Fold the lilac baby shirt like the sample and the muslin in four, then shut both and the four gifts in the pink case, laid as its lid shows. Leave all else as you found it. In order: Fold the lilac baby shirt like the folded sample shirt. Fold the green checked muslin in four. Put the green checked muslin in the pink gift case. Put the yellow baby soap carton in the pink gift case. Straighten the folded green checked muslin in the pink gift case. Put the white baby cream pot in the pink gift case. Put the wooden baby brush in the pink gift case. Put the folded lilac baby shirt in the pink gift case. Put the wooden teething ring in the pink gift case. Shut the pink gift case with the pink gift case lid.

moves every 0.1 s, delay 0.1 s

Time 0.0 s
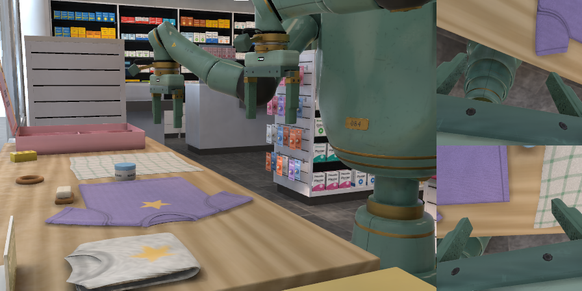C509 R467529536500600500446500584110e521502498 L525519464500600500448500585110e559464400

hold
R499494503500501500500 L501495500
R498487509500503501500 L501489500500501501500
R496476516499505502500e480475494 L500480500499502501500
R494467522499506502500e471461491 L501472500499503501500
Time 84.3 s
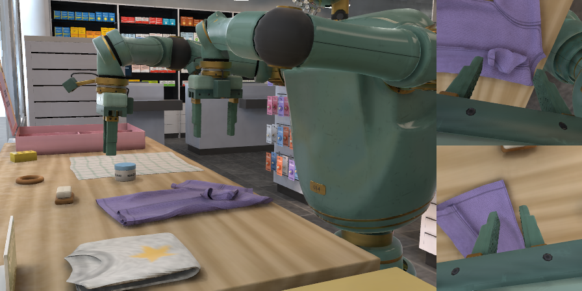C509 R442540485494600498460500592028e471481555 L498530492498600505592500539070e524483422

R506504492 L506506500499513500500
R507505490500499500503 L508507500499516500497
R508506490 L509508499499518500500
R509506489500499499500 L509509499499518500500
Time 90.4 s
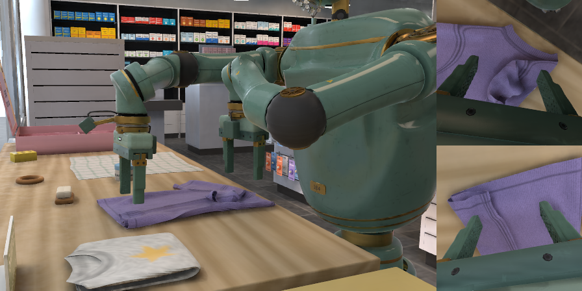C509 R458557461497600497453502588079e476492534 L514551489502600501566500425082e529512420

R496491506 L491495506502483500500
R495492508500500500495 L491495506502482500495e497497503
R495493509 L491495506502482500500e498497503
R494494510500500501494 L492495506502483500497e497495503
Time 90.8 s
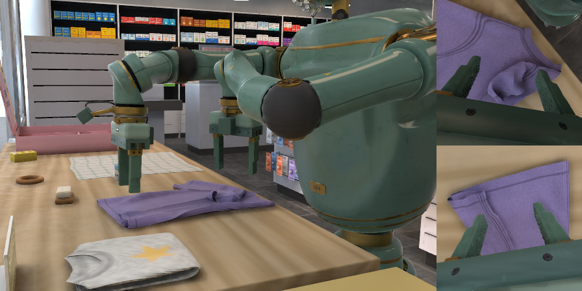C509 R456553464497600496453502588065e475490536 L510549492502600505583501444077e527510421

R494495510 L491495505502483500500e497494502
R494496510501500500495 L491495505502483500500e497495502
R493496510 L491494506502482500500e498494503
R494495510500500501494 L491494506502482500495
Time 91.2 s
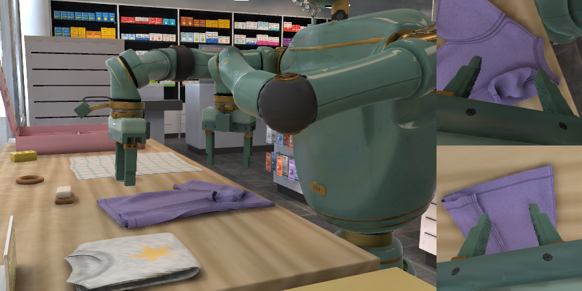C509 R453551468496600497453501588054e474488540 L506547494500600508594502467074e526507422

R495495510500500501500 L491495506502483499500
R494496510500500500494 L491495506502483499500
R494496509 L491495505502483500500
R494495510501500501495 L491495505502482500495
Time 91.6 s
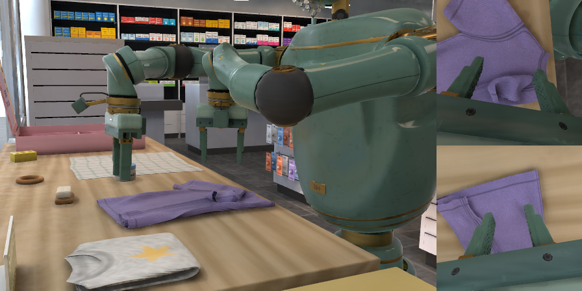C509 R450549472496600497453501588042e473487545 L501545497499599510600501496069e525503424

R494495510 L491495506502482500500
R494495510500500500494 L491494506502483500500
R494496510500500500500 L491494506502483500500e497496504
R494496509500500501497 L491495505502483500496
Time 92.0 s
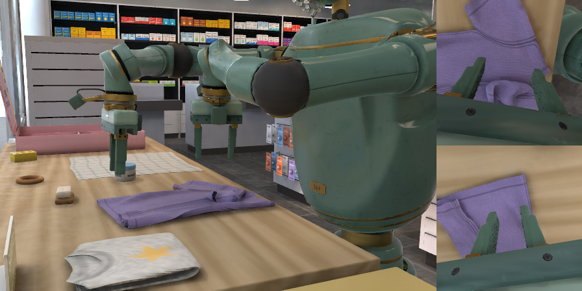C509 R448548476495600497453500588031e472486547 L498543499497599512598501518064e524501425

R495496507 L493496504502486500500
R497496506 L495496503501490500500
R499498503
L500499501500498500500
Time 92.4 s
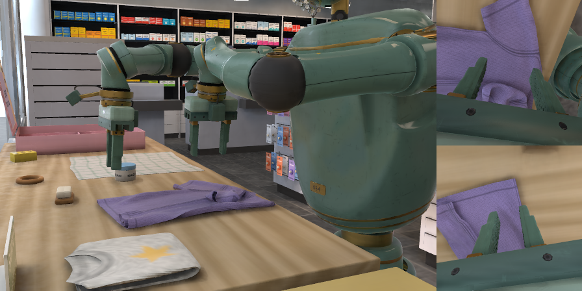C509 R445546479494600497453500588028e471486550 L494541501494599513592500539060e523499426

hold
hold
R500503500 L498503505501500501496
R498506498 L495507511502500501488
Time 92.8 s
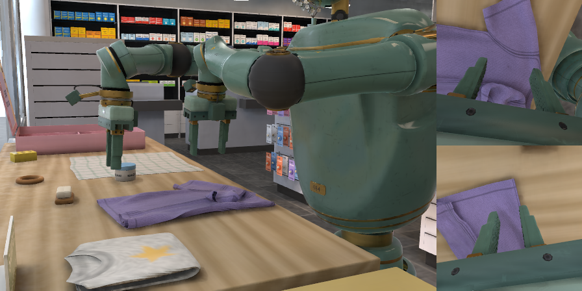C509 R445546479494600497453500588028e471486550 L494541501494599513592500540060e523499427

R497511497 L492512517503501501500
R496514496500499500500 L489514521504500502492
R495515495 L488516524504500502500
R495514495 L488516525504500502492
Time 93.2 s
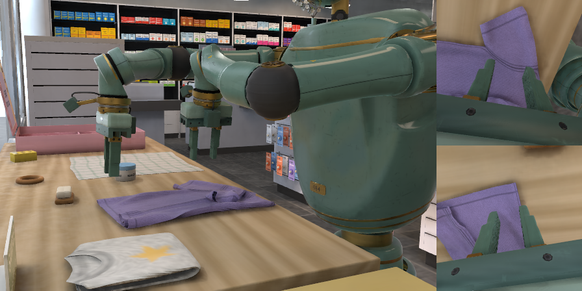C509 R444551478494600498452500588028e472490547 L490547508492598518592500540040e522505434

R496515496 L489517524504500502500e501521520
R496515497500499500500 L490518522504500502500
R498516497 L491522518503500502500
R499515498 L493524514
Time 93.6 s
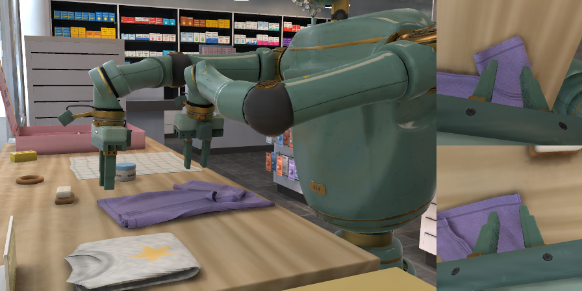C509 R442558476495600498452500587028e473494544 L485554518491597523592499539032e522513442

R499513499 L496522509501500501500
R500510500 L499517505501500501497
R501508500 L500512502501500501497
R501507500 L500508501
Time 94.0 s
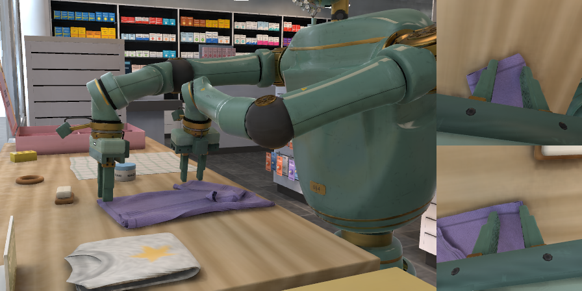C509 R441563476495600498451500587028e473497543 L484563521490596524592500539029e524518444

R500504500 L500505500
R500503500 L501504500
hold
hold
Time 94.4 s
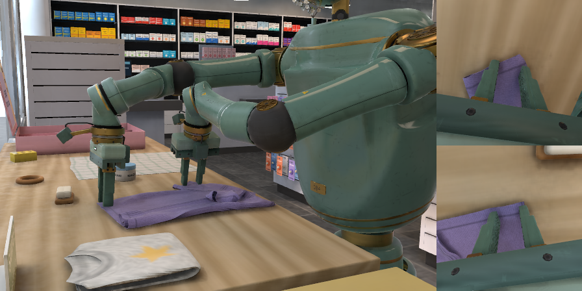C509 R442565475495600497452500587028e473498543 L484564522489596525592500539029e524519444

R501501500500500500496 L500504500500500499496
R501502499500500500492 L500503500500500499491
R501502498
R502502498500500500495 L501503500499500500495
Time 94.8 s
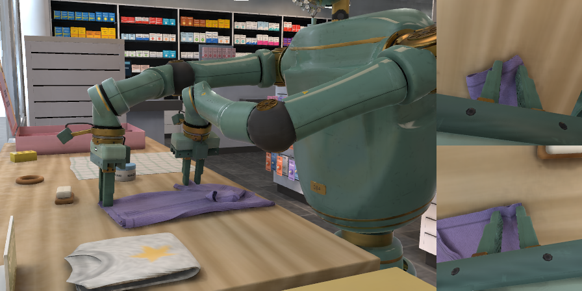C509 R442565475495600497452500587020e474498542 L484564522489596525592500539020e524519444

R502502498
R501502498500500500496 L501503500500500500495
R502502498
R502502498500500500494 L500503499500500499495
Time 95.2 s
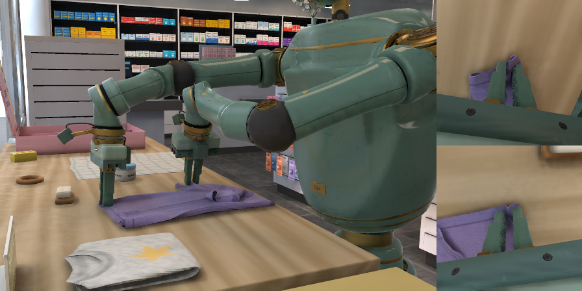C509 R442565474495600497451500587011e474498542 L484564522489596525592501539011e524519445

R502502498500500500494 L500503500500500499495
R501502498
hold
hold
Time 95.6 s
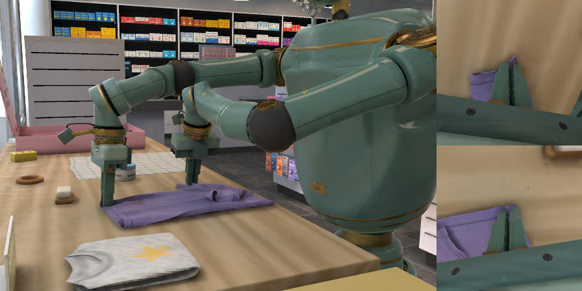C509 R443565473495600497451500587003e474498541 L484564522490596525592500539004e524519445

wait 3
R501501499501500500500 L501500499
R501500499501500501500 L501497498
R501498499502500501500 L502493496501500501500
R501496499502500501500 L503488495502500501500
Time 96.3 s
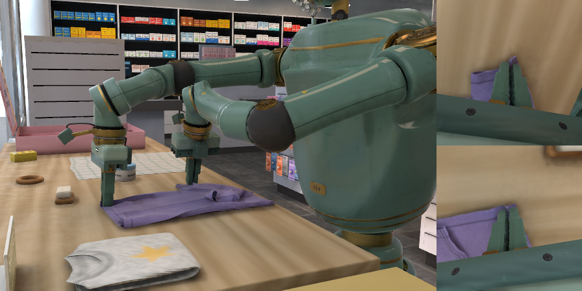C509 R443565473494600499452498587003e474498540 L484563521490596525592500539004e524519444

R502494497503500502500 L504485493502500501500
R502493497503500502500 L505484491503500501500
R502493497503500502500 L506483489503500501500
R502494497504500502500 L507484488503500501500
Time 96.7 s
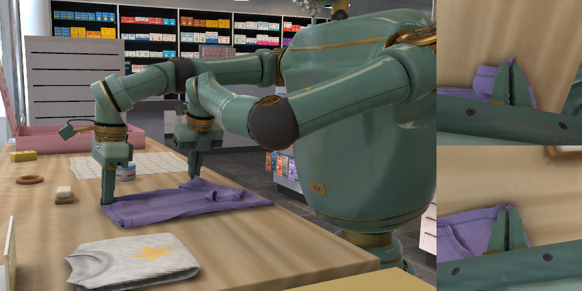C509 R443563472492600502452494587003e475496538 L486557518488595529592500540004e524517439

R503494497504501502500 L507485487503500501500
R503494497504501502500 L508485485504500502500
R503494496504500503500 L509485483504500502500
R503494496504500503500 L510485480504500502500e510503476
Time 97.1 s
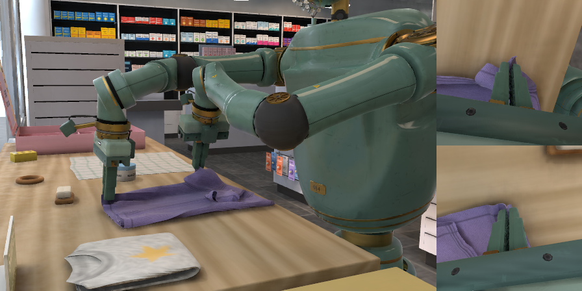C509 R444560471489599508453487587003e476494534 L489550512485593533592501540004e525515430

R503495495505500503500 L511486478505500501500e513504474
R503495496505500503500 L511488477505500501500
R504495495504500503500 L511489477505501502500
R503496496504500503500 L512492478505501502500
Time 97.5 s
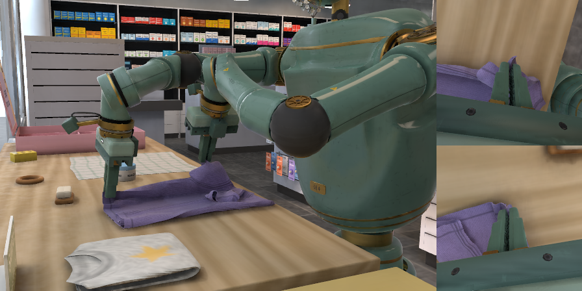C509 R445558469484597515453479586003e479492528 L494544501482590541592500540004e532517416

R503498496505500503500 L511496479505500502500
R503499496505500504500 L510500479505500502500
R503500496505500504500 L510504479505500502500
R503500496505500503500 L510506480505500502500
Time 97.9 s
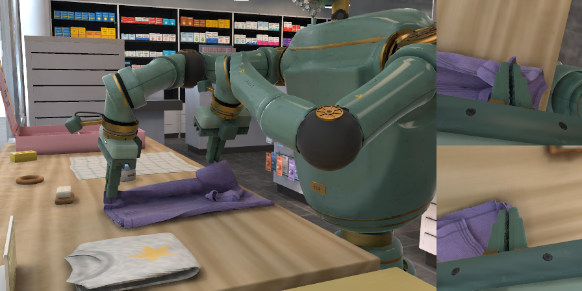C509 R446558467479595522455471584003e482492523 L498544492479586547592500540004e542521406

R504501496505500503500 L510509481505500502500
R503501496505500503500 L510510482505500502500e529518485
R503501497505500504500 L509511484505500502500
R502501497504500503500 L508511486505500502500
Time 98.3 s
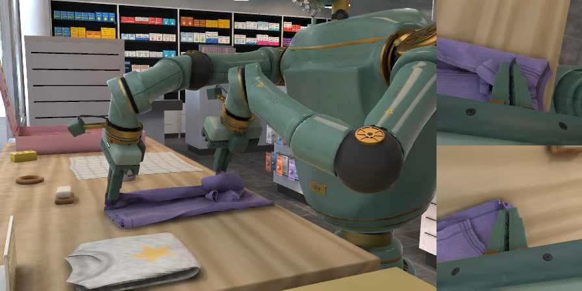C509 R448558465475592529456463582003e486494517 L502548484477581554592500540004e554528399

R502502498504500503500 L506511488504500502500
R502503498504501503500 L506512489504500502500
R502504498504501503500 L505512491504500502500
R501504499504500503500 L505513492504500502500
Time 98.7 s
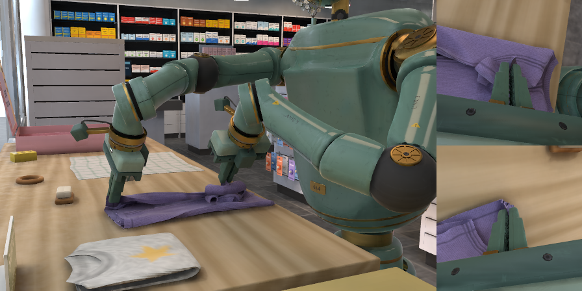C509 R448559464471590533458457580003e489495513 L504552480475577558592500540004e562531396

R500504500504500503500 L504512494504500501500
R500504500503500502500 L503511495503500501500
R501503500502500501500 L501508497
R501502500501500501500 L501505499501500501500
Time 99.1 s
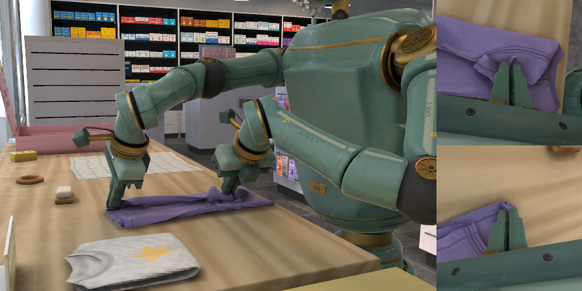C509 R448561464469587538460452578003e494498508 L505557477473574562592500540004e570536395

hold
L501501500
hold
hold
